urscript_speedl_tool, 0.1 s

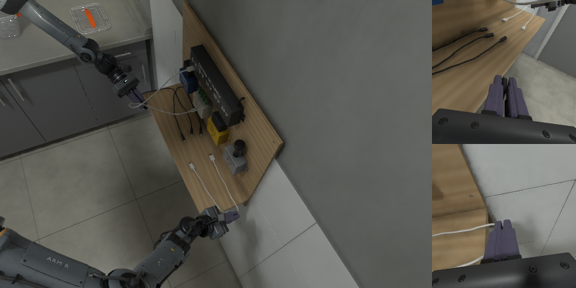R 170 1025 317, 79 47 39, 45 0 -90, 2. L -198 998 761, 69 47 -55, -62 0 -79, 10. Base. Camera 1055, 9 86 51, 99 -10 0

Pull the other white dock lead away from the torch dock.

speedl(in_tool([0.076, 0.116, 0.096, 0.00, 0.00, 0.00]), a=5) # right
rq_move(255) # right
speedl(in_tool([0.000, 0.000, 0.000, 0.00, 0.00, 0.00]), a=5) # left
rq_move(255) # left
set_base([0.000, 0.000, 0.00])
